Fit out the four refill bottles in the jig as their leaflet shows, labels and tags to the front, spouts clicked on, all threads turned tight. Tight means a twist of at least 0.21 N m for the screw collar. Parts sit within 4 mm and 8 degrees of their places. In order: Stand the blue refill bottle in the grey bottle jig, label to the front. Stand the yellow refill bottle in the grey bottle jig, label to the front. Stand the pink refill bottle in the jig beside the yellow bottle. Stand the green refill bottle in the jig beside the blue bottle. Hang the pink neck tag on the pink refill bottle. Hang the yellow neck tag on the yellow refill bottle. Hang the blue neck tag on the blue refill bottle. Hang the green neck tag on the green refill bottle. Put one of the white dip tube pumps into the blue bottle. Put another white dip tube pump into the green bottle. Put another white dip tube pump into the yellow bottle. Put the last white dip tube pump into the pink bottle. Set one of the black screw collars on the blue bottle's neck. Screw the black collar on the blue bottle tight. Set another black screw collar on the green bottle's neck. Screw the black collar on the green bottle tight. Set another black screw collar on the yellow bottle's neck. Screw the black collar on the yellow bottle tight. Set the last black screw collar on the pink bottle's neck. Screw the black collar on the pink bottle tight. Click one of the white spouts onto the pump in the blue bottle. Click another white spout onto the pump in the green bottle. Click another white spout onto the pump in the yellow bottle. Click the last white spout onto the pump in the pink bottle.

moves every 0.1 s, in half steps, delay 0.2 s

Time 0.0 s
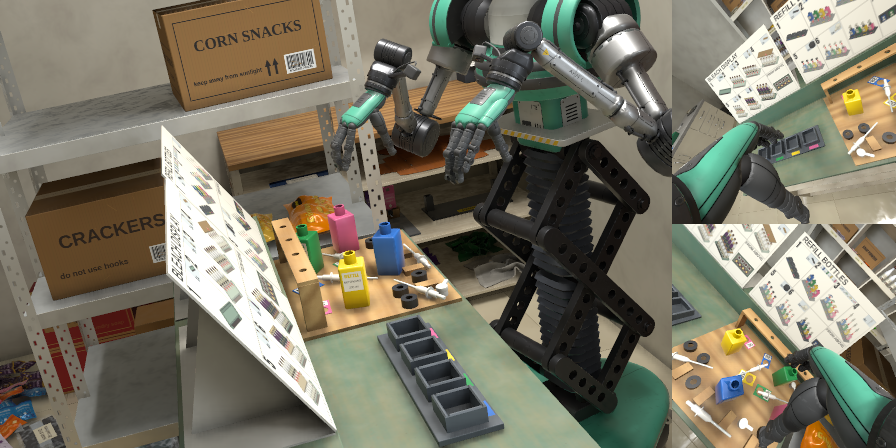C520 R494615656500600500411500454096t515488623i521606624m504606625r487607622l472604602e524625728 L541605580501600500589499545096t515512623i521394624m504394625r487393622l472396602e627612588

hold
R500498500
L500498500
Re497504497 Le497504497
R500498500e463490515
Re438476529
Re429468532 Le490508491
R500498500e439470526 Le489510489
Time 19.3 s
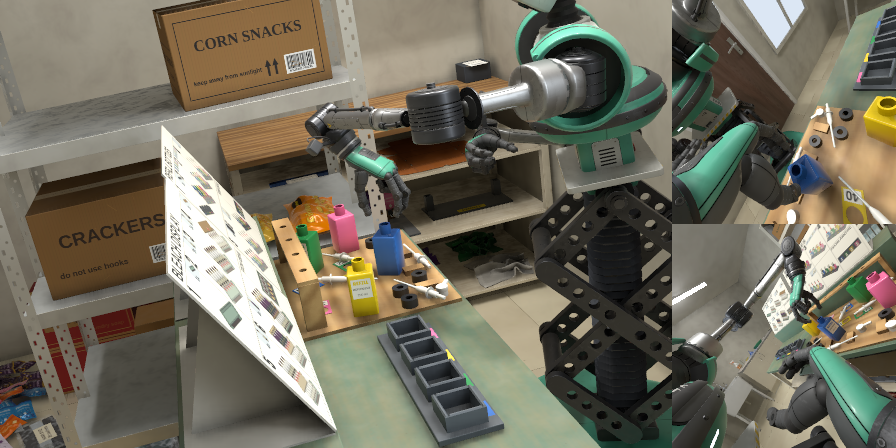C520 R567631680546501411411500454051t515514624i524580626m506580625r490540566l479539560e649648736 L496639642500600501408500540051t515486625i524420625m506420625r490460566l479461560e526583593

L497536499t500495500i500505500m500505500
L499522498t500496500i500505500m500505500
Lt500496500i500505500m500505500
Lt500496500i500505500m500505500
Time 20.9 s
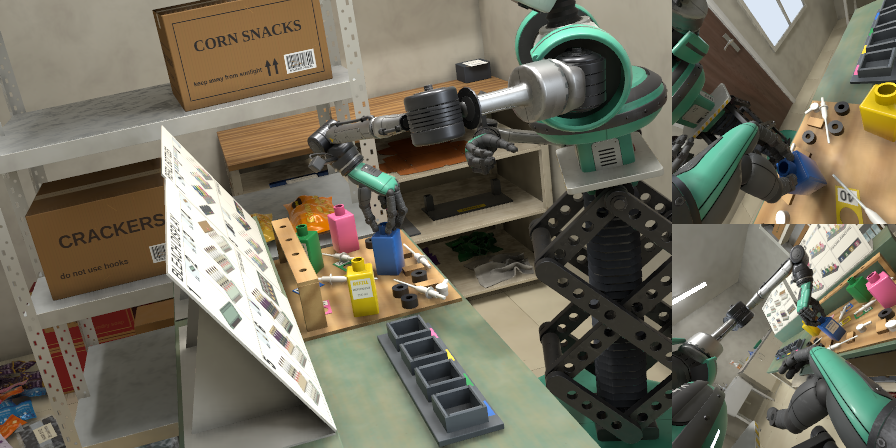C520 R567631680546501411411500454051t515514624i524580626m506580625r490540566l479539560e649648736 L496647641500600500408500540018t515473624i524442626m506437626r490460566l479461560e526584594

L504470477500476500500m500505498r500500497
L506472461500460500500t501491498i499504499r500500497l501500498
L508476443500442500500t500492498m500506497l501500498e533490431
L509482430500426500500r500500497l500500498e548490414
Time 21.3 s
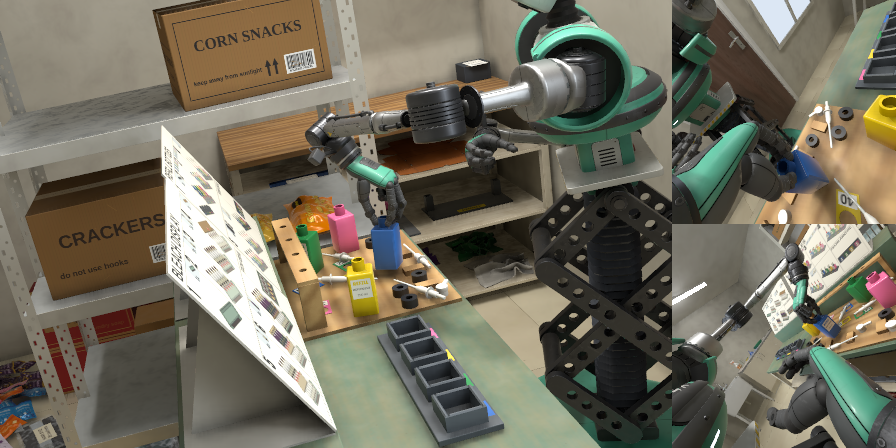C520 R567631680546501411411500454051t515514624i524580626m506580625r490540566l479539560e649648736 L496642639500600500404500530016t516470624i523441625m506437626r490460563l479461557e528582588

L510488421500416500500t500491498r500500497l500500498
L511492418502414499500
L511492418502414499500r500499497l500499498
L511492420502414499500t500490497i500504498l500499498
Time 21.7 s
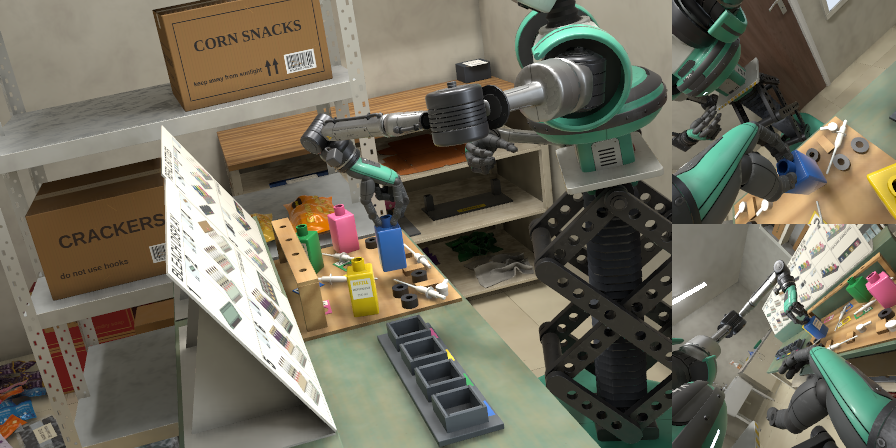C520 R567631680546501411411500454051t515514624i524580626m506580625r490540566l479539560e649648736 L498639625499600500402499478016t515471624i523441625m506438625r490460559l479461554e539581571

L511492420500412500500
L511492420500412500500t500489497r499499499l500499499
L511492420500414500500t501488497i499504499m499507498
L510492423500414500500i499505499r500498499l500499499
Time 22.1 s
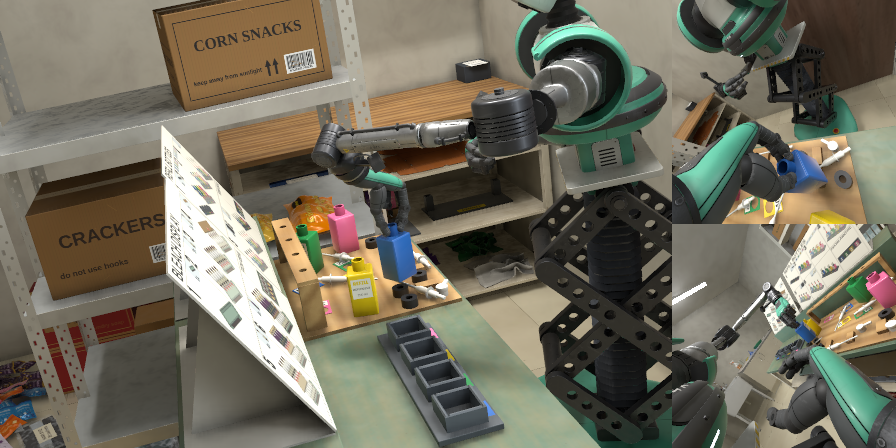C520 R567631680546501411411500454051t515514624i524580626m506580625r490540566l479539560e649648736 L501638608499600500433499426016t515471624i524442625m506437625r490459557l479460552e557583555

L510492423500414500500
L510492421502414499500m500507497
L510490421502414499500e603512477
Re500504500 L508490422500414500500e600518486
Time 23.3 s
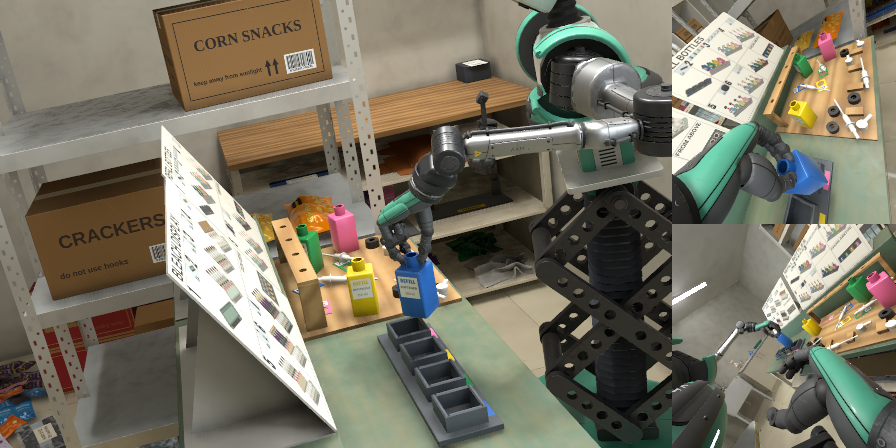C520 R567631680546501411411500454051t515514624i524580626m506580625r490540566l479539560e649648736 L506635563500600500585500447015t516470624i524442625m506438625r490457556l478459551e609588546

L507498420498414501500e522488506
L507498420498414501500e508488503
L505500421498414501500e496488500
L505500421500412500500e483492496
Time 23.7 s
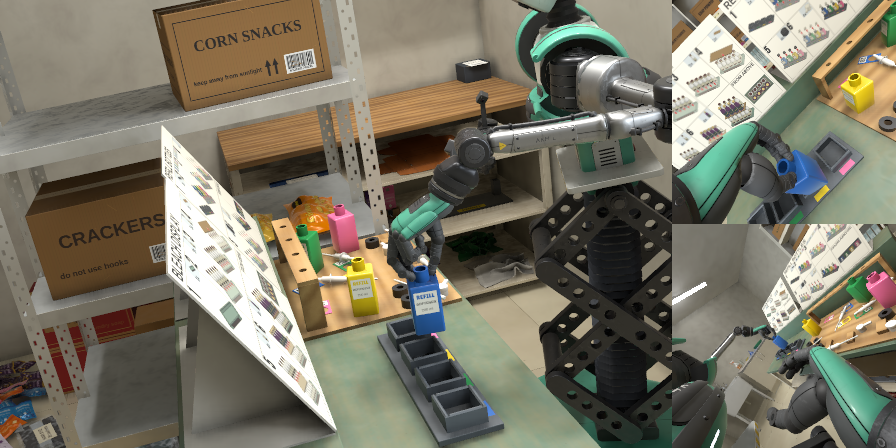C520 R567631680546501411411500454051t515514624i524580626m506580625r490540566l479539560e649648736 L508634546500600500600500505015t516470624i524442625m506438625r490457556l478459551e617585548

L504500419499412498500e471494492
L506500418499412498500e460496490
L506500418497412499500e453498489
L506500418497412499500e446500489
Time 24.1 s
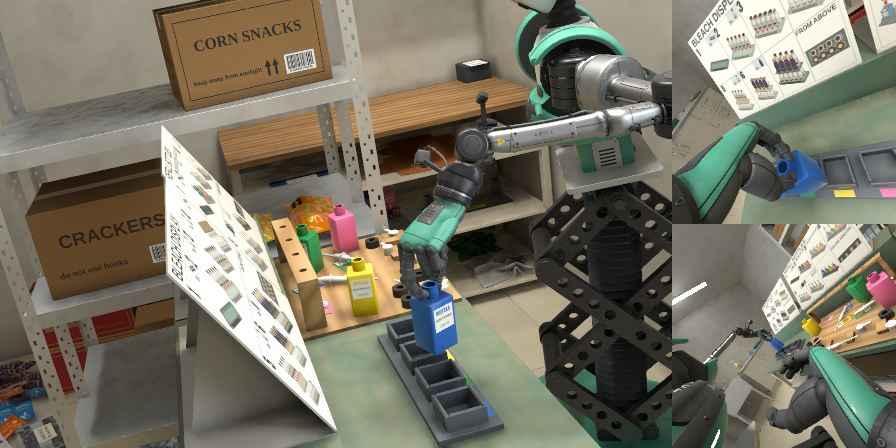C520 R567631680546501411411500454051t515514624i524580626m506580625r490540566l479539560e649648736 L510634530500600500579500562015t516470624i524442625m506438625r490457556l478459551e615584547

L507500420499414498500
L508504424499416498500
L506508433499426498500t499488497m500507497
L505512447499440498500
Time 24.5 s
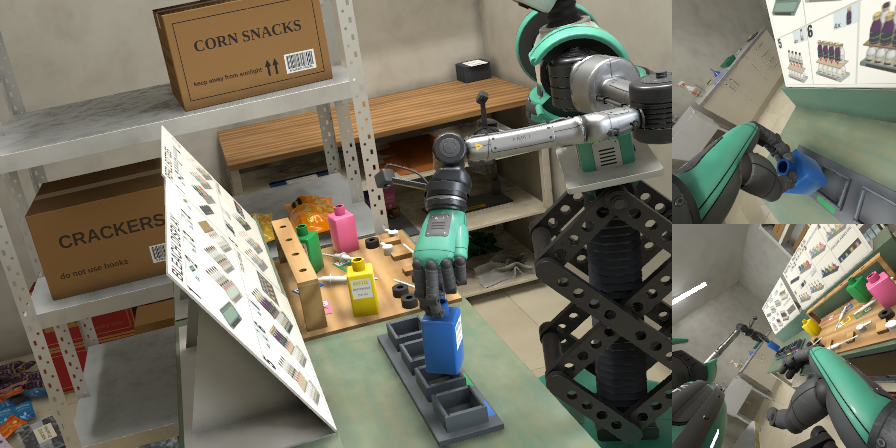C520 R567631680546501411411500454051t515514624i524580626m506580625r490540566l479539560e649648736 L512634513500600500530500596015t516470624i524442625m506438625r490457556l478459551e605583545

L503514464499458498500
L501514480499476498500
L501510491499490498500t501490497i499503499
Lt501492498i499502499m500506497
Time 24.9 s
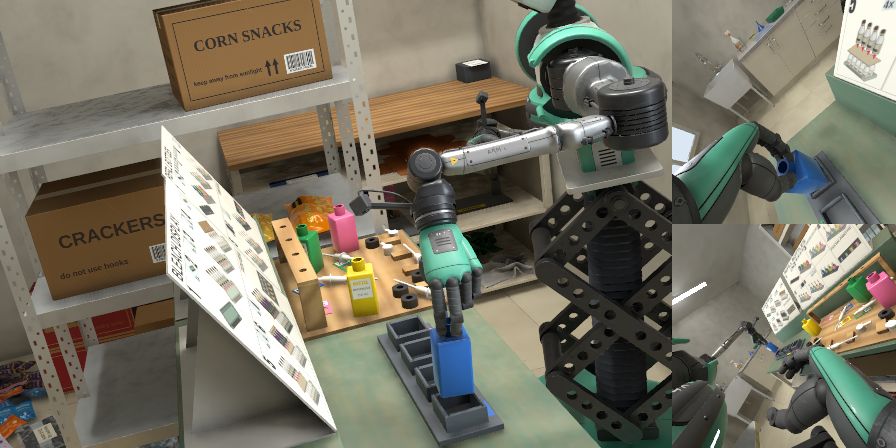C520 R567631680545501411411500455051t515514624i524580626m506580625r490540566l479539560e649648736 L513636502500600500487500599015t514470624i524442625m506438625r490457556l478459551e594584545

hold
L501500502i500502499
Lm500505498
hold
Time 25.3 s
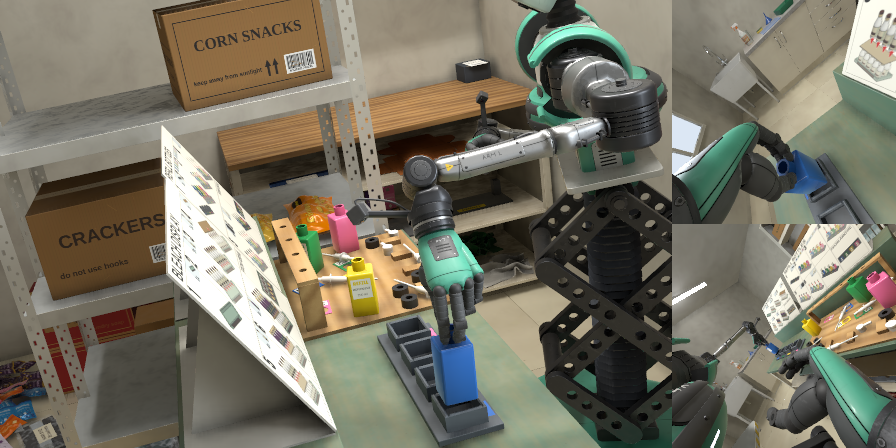C520 R567631680546501411411500454051t515514624i524580626m506580625r490540566l479539560e649648736 L513638501501600500483500598016t515471624i523442625m506438625r490457556l478459551e592584545

hold
L498498501
hold
hold
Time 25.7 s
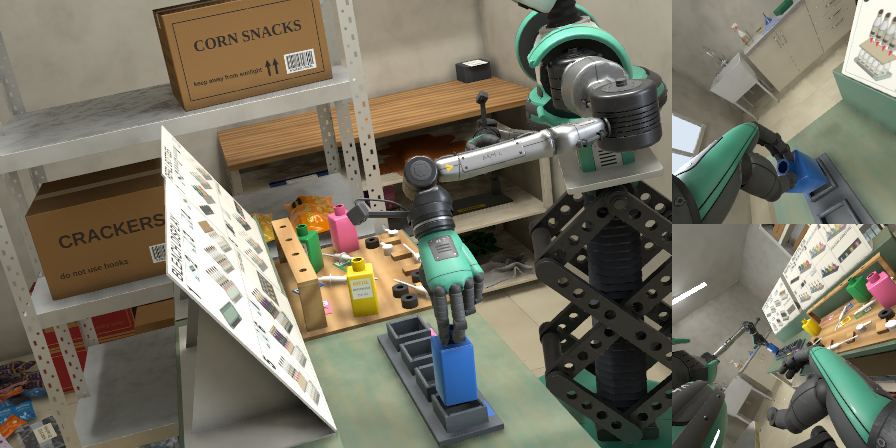C520 R567631680546501411411500454051t515514624i524580626m506580625r490540566l479539560e649648736 L513638501501600500483500598016t515471624i524442625m507437625r490457556l478459551e592584545

hold
L499502503500498500500
L499504503501496497500
L498510501502494495500
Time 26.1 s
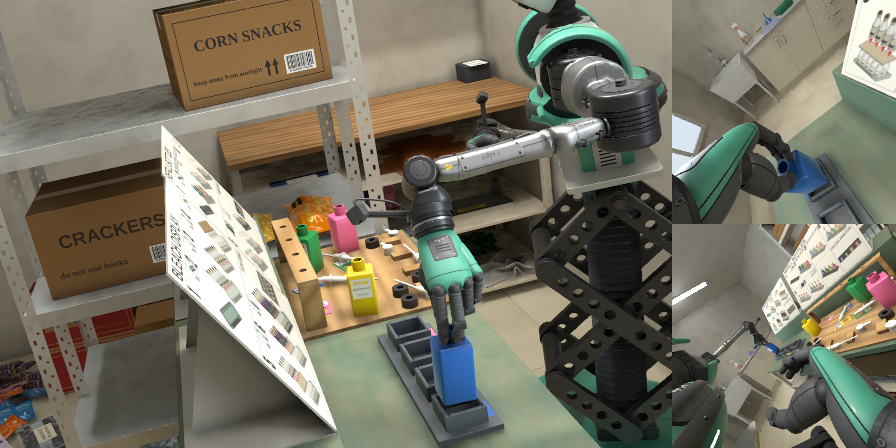C520 R567631680546501411411500454051t515514624i524580626m506580625r490540566l479539560e649648736 L513638501501600500483500598016t515471624i524442625m507437625r490457556l478459551e592584545

L496514500504494494500
L498520501
L500524500501498497500
L500528500
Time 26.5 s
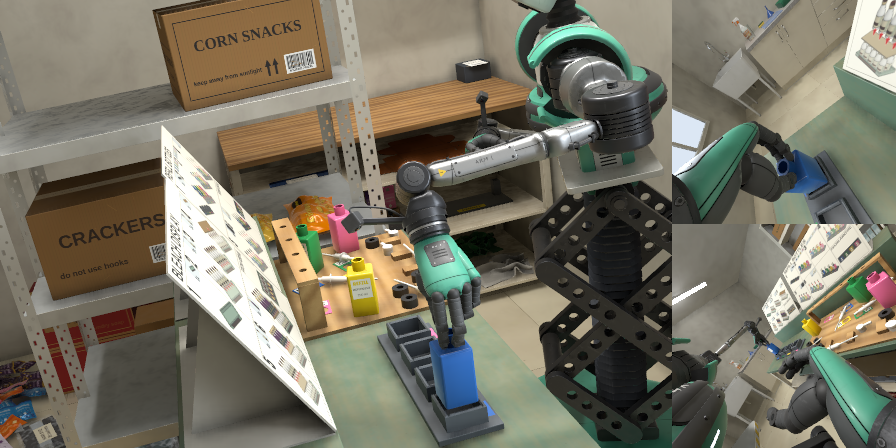C520 R567631680546501411411500454051t515514624i524580626m506580625r490540566l479539560e649648736 L512640501503600502479499598016t515471624i524442625m507437625r490457556l478459551e589584545

L500530500
L500524500
L500516500
L500508500
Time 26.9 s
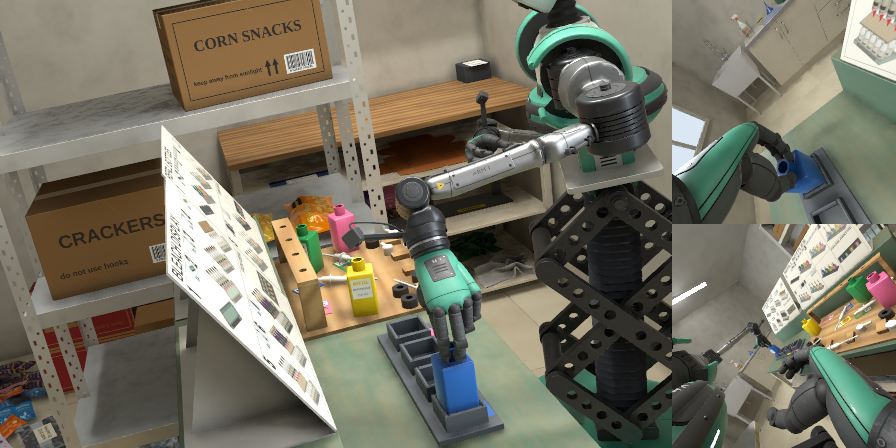C520 R567631680546501411411500454051t515514624i524580626m506580625r490540566l479539560e649648736 L512646501504600502478499598016t515471624i524442625m507437625r490457556l478459551e587584545

hold
hold
Lt501493499i499502500m500504499
L500502500t500498500i500501500m500502500
L500500500t500501500i500499500m500499500
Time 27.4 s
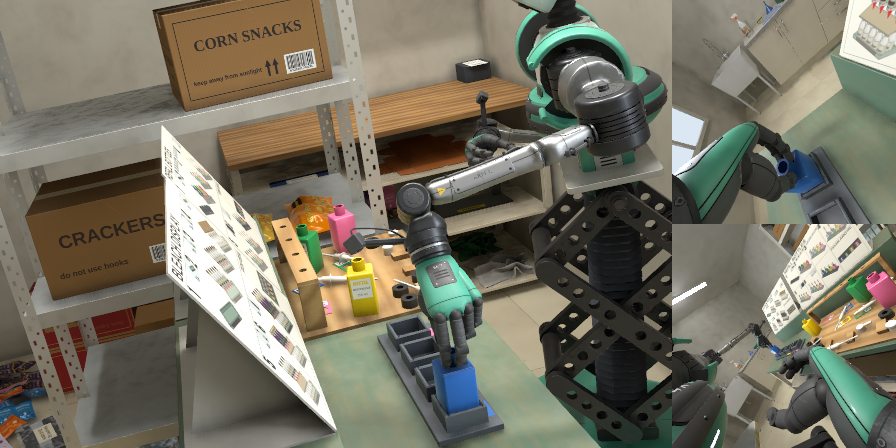C520 R567631680546501411411500454051t515514624i524580626m506580625r490540566l479539560e649648736 L512647501504600502478499598016t515471624i524441625m507437625r490457556l478459551e587584545

Lt500501500
Lt500502500i500498500m500498500
Lt500502500i500497500m500497500
L501492502500502500500t500506500i500492500m500494500r500501501l500501501
L501482502500506500500t500510500i500486500m500490500r500503503
L500466504500518500500t500513500i500483500m500487500r500502506l500501504
L497454510500534500500t500509500r500501504
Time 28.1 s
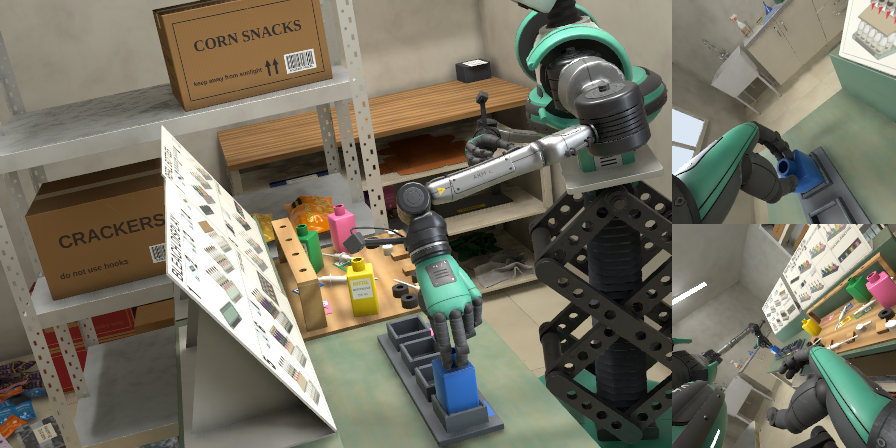C520 R567631680546501411411500454051t515514624i524580626m506580625r490540566l479539560e649648736 L512647502504600502479499598027t515476625i524435625m507432625r490458556l478459551e587584545

L493450526500552500500r500500503l501501506e551500497
L487456544501568502500t500501500r500500502
L481470566501578502500l501501504
L478484580501584502500r500500502l500500502
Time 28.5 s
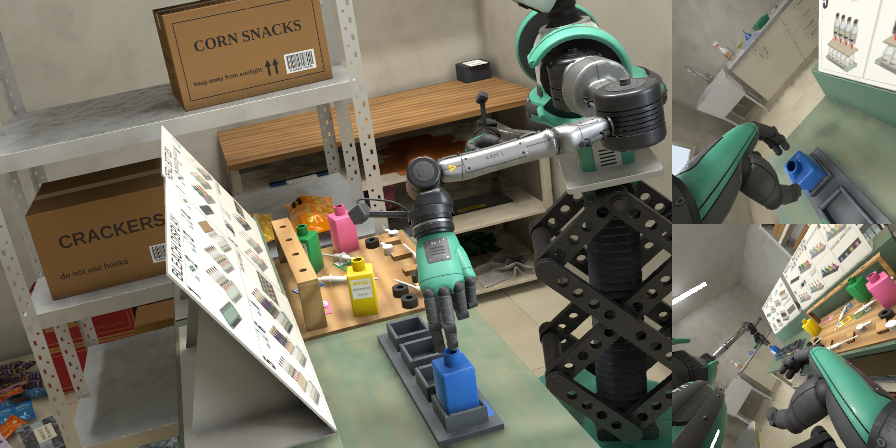C520 R567631680546501411411500454051t515514624i524580626m506580625r490540566l479539560e649648736 L511638505505600501506499600051t515486625i524421625m507420625r490460562l478460557e594583545

L474496592501586502500r500500502
L473498595501586502500e536504505
L473500595501584502500r500500502e523506504
L473500595503584501500e516506502
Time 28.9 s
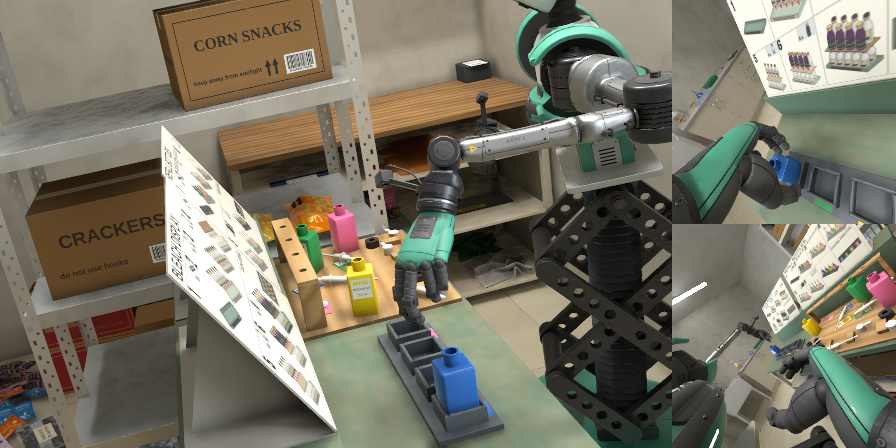C520 R567631680546501411411500454051t515514624i524580626m506580625r490540566l479539560e649648736 L505635523504600498566499575051t515486625i524420625m507420625r490460564l478461559e606583545

L473498595503586501500e509502501
L475500594503586501500e496504500
L473502595503586501500e480506497
L472502593503586501500e466508496
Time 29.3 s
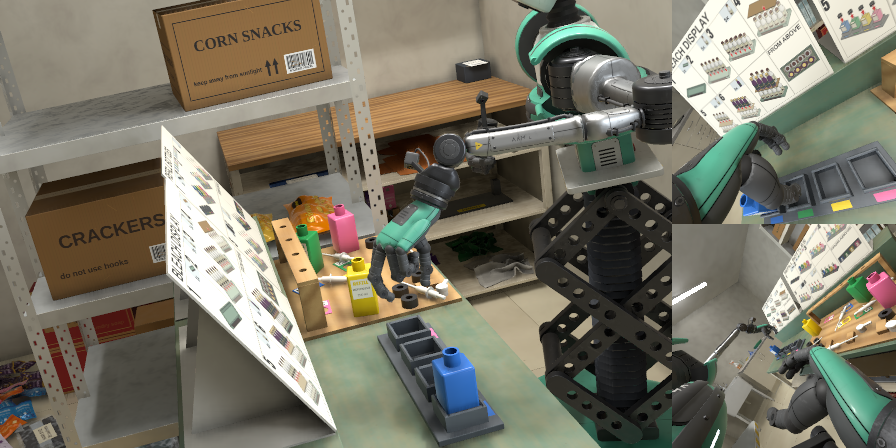C520 R567631680546501411411500454051t515514624i524580626m506580625r490540566l479539560e649648736 L500635542502600497597499525051t515486625i524420625m507420625r491460566l478461559e608584546

L472504593502586499500e459508495
L472506593502584499500e447510495
L470504593502584499500
L472508593504586499500
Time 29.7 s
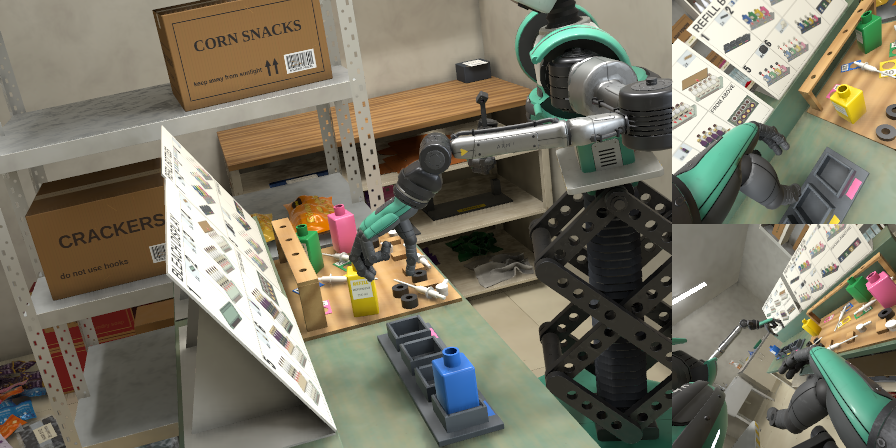C520 R567631680546501411411500454051t515514624i524580626m506580625r490540566l479539560e649648736 L495636558500600497596499472051t515486625i524420625m507420625r491460566l479461559e602585545

L472508593504586499500
L471508591502586499500
L471508591500586500500
L471506591502584499500
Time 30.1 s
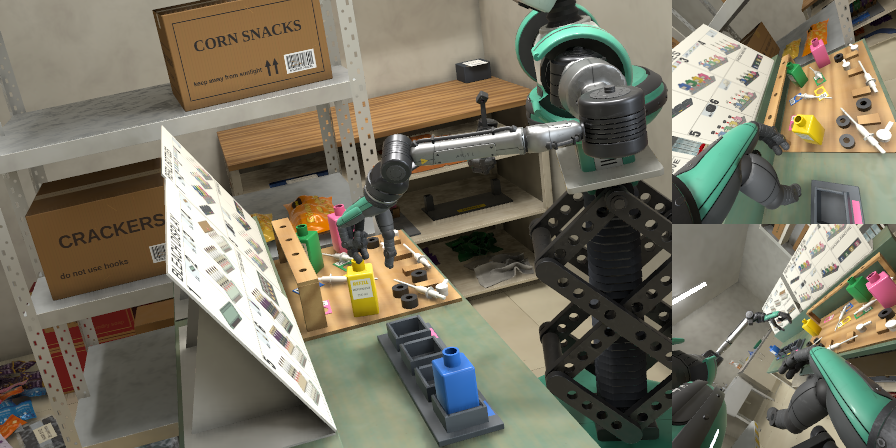C520 R567631680546501411411500454051t515514624i524580626m506580625r490540566l479539560e649648736 L488637579499600498558499418051t515486625i524420625m507420625r491460566l479461559e582585546

L475506583502576499500
L478506569500566500500
L485504549500548500500
L489502532500530500500
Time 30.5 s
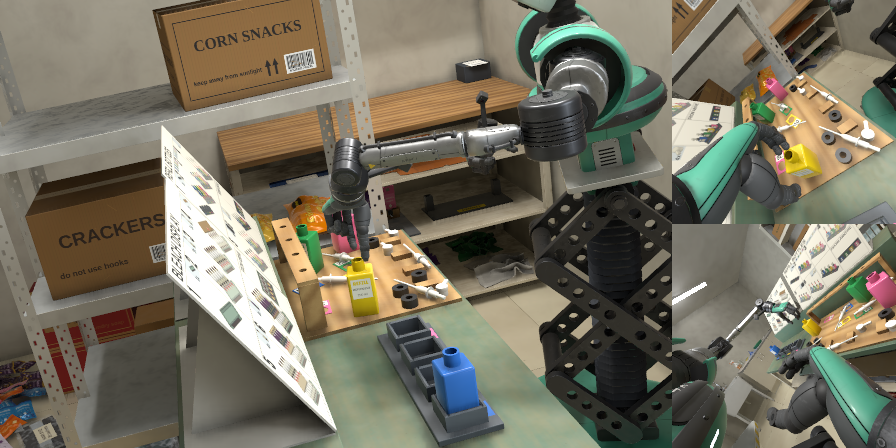C520 R567631680546501411411500454051t515514624i524580626m506580625r490540566l479539560e649648736 L483638594499600500513500401051t515486625i524420625m507420625r491460566l479461559e566584551

L496500517500514500500
hold
hold
hold
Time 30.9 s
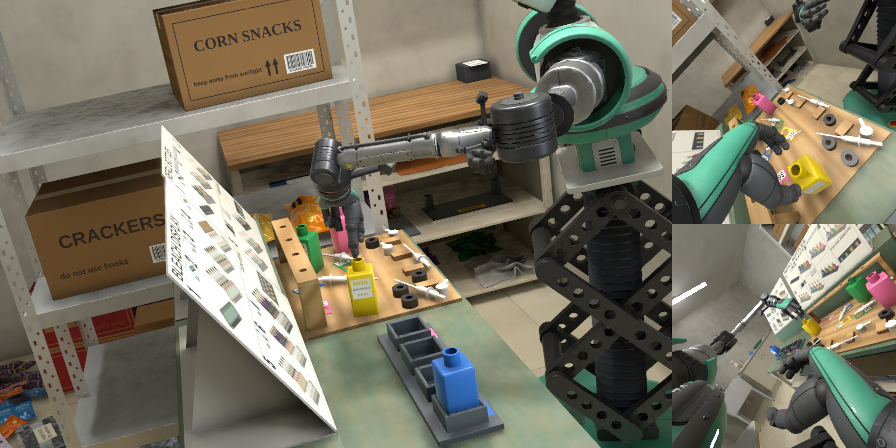C520 R567631680546501411411500454051t515514624i524580626m506580625r490540566l479539560e649648736 L481639600499600500493500400051t515486625i524420625m507420625r491460566l478461559e556585556

L499520498t500495500i500505500m500505500
L499540498
L501548497t500495500i500505500m500505500
L499538498t500495500i500505500m500505500
L500522500t500495500i500505500m500505500
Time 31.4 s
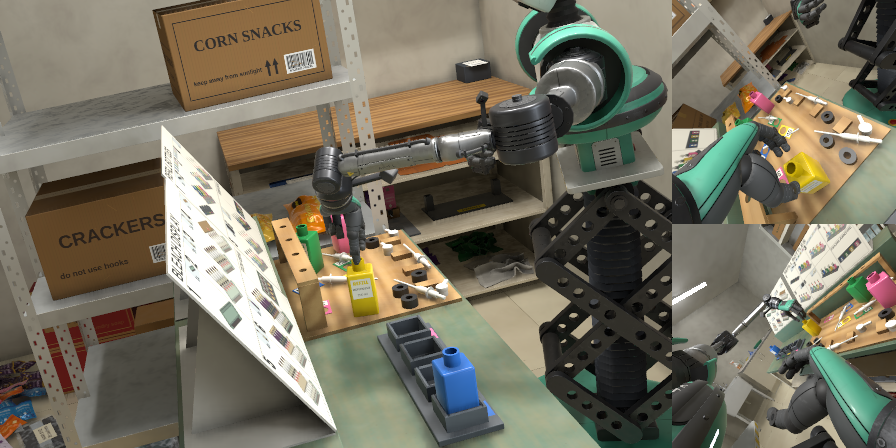C520 R567631680546501411411500454051t515514624i524580626m506580625r490540566l479539560e649648736 L481644600499600500493500400043t515482625i524425625m507424625r491460566l479461559e556586556

Lt500495500i500505500m500505500
Lt500495500i500505500m500505500
L502500499t500495500i500505500m500505500
Lt500495500i500505500m500505500
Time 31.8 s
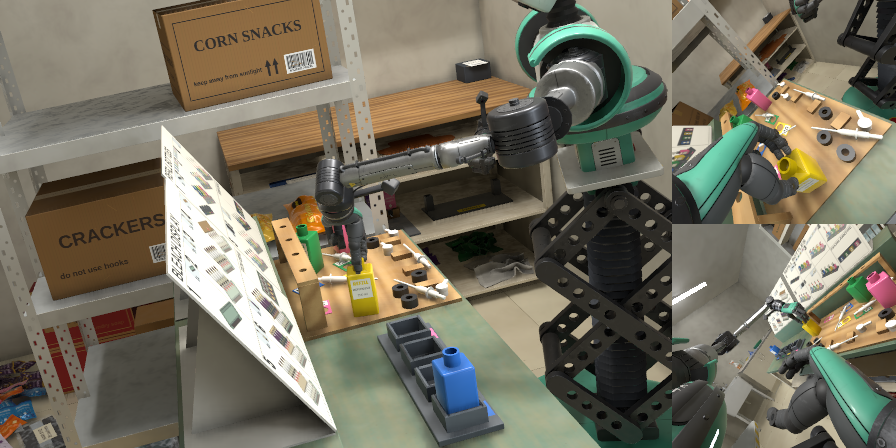C520 R567631680546501411411500454051t515514624i524580626m506580625r490540566l479539560e649648736 L481648600499600500493500400032t515477625i524430625m507430625r491460566l479461559e556587556

Lt500494500i500505500m500505500
Lt500494500i500505500m500506500
Lt500497500i500505500m500501500
Lt500500499i500505500
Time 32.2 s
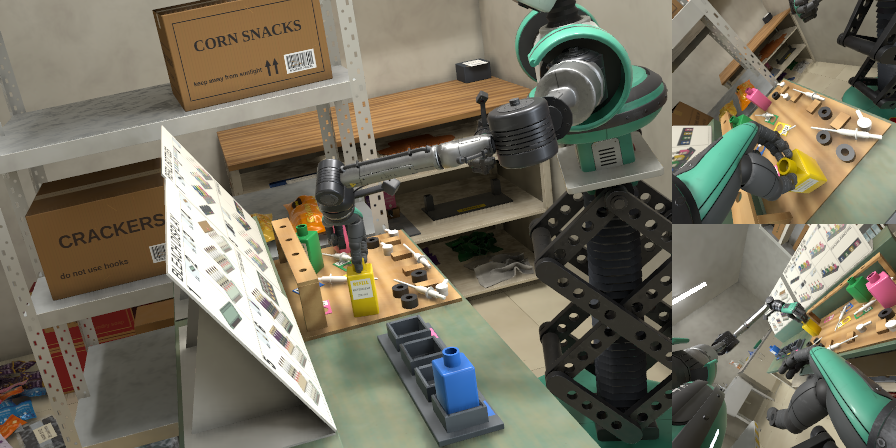C520 R567631680546501411411500454051t515514624i524580626m506580625r490540566l479539560e649648736 L481648600499600500494500400020t515471625i524437625m507436626r491460566l479461559e556587556

Lt500495499i499501500m500503499
Lt500490497i499502499m500506498r500500499
L500496500t501486497i499503499m499507498r500500497l501500497
L500490500
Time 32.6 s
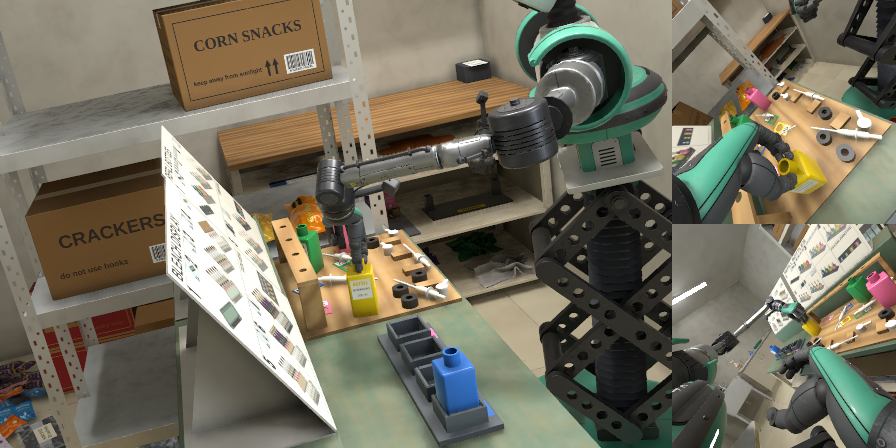C520 R567631680546501411411500454051t515514624i524580626m506580625r490540566l479539560e649648736 L481648600499600500494500400018t515471625i524439626m507437626r491460566l479461559e556587556

L501480497500498500500i499504498r500500497
L503472492500492500500t500489497i499505498m500508497r500500497l501500498
L509466479500480500500l500500498
L515464462500464500500r499500497l500500498
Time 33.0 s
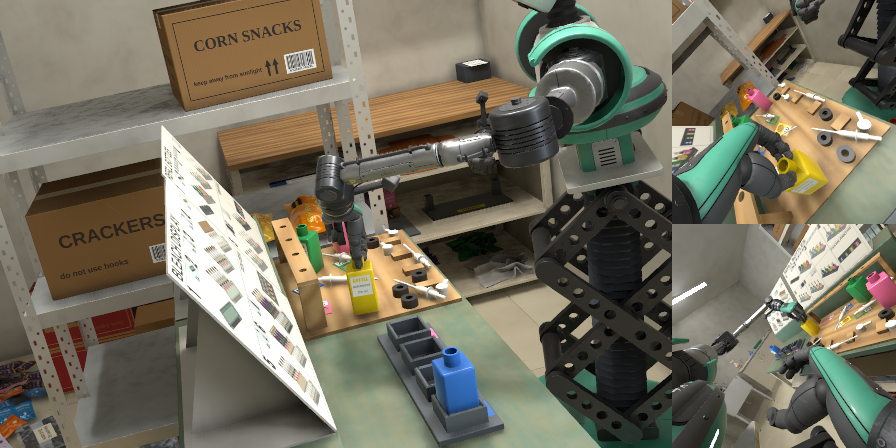C520 R567631680546501411411500454051t515514624i524580626m506580625r490540566l479539560e649648736 L482645599499600500496499400016t515469625i524439625m506436626r491460562l479461556e557586555

L524466441500446500500r499500497l500500498
L531470425500432500500t500488497l500499498
L534476418500422500500t500487496i499505498m500509496r500499498l500499498
L535478413500420500500t501486496i499506498r500499498l500499498e609504472
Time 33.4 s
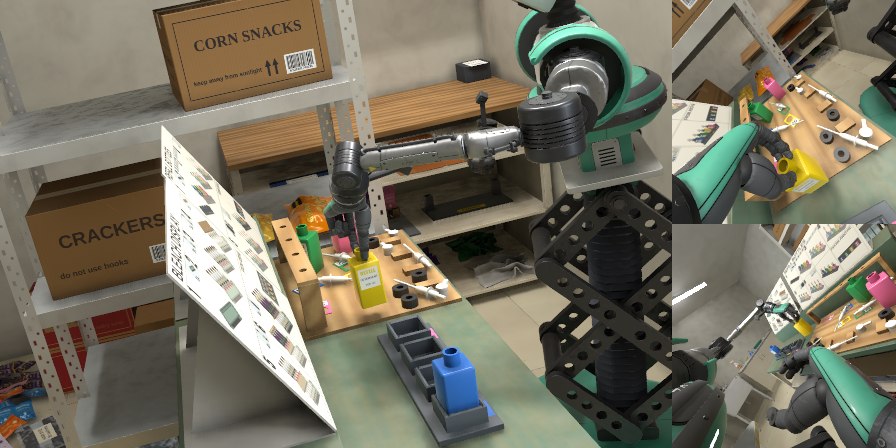C520 R567631680546501411411500454051t515514624i524580626m506580625r490540566l479539560e649648736 L485639591499600499523499403016t515469625i524439625m506436626r490460559l479460554e566585551

L534482411501418502500e607508481
L534486411501418502500r500499499l500499499e601510490
L534488411502418499500i499505499r500498499l500499499e594504497
L534494411502418499500
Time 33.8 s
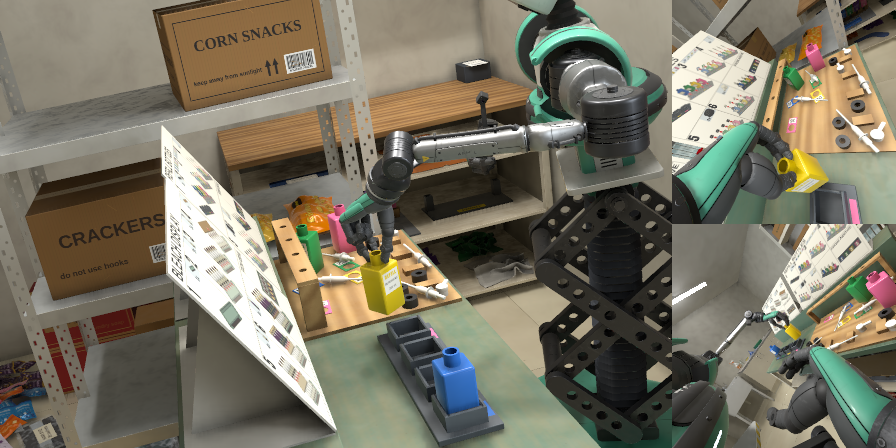C520 R567631680546501411411500454051t515514624i524580626m506580625r490540566l479539560e649649736 L492635573499600499572500431016t515469625i524440625m507437626r490459557l478459552e588586545

L534500411500420500500
L531502415498422501500
L528506424499432498500
L521510440500446500500e530496505
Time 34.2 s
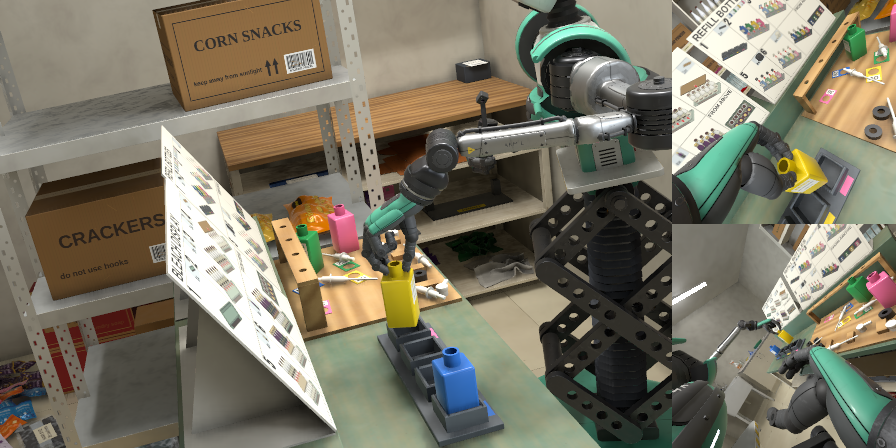C520 R567631680546501411411500454051t515514624i524580626m506580625r490540566l479539560e649648736 L499634555500600499598500480016t515469625i524440625m507437626r490458556l478458551e605585545

L516514459500462500500e517502504
L508514477498478501500
L503512490
L499502498
